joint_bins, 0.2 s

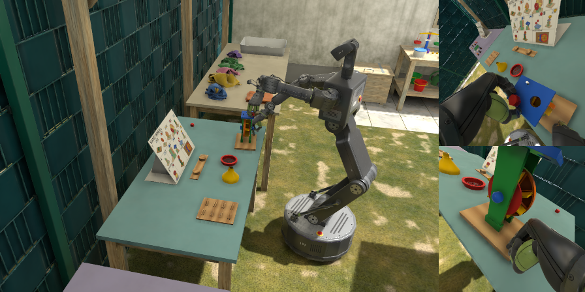R joints 75 -1 -119 54 124 -14 -12, 523 143 28, -15 28 -95, 66 74 11, 0, tips 21 44 80, 17 47 124, 6 44 75, -10 40 66, -22 38 60. L joints 104 27 -114 89 85 -105 150, 501 223 226, 0 0 -100, 4 -100 0, 36, tips 15 -21 125, 24 -72 126, 7 -72 126, -10 -40 66, -22 -39 60. Torso joints 464. Base. Camera -572 2114 1282, 49 -70 -52, -81 -59 2

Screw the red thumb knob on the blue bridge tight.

128 128 128 128 128 128 128 0 128 128 128 128 128 128 128 128 128 128 128 128 128 128 128 128 128 128 128 128 128 130 96 128 128 128 128 128 128 128 128 128 128 128 128 128 128 128 128 128 128 128
